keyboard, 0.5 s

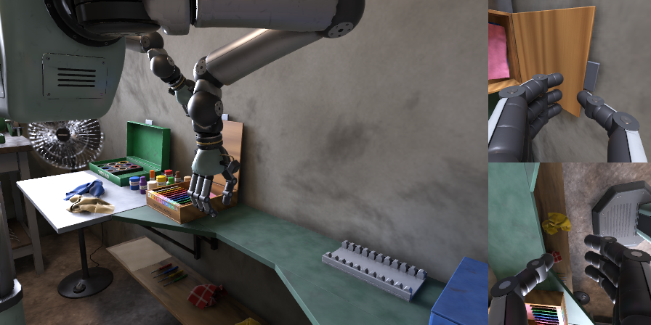R -60 280 714, 10 99 10, -70 14 -70, 39, tips 0 -30 145, 23 27 147, 0 27 147, -23 27 146. L -142 98 1179, 53 67 52, 48 -74 47, 18, tips 0 19 145, 23 -17 147, 0 -17 146, -23 -17 147. Base. Camera 454, 1 24 97, 100 -2 0

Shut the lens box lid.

R> x1 L> d34 r6 w34 i1 l1
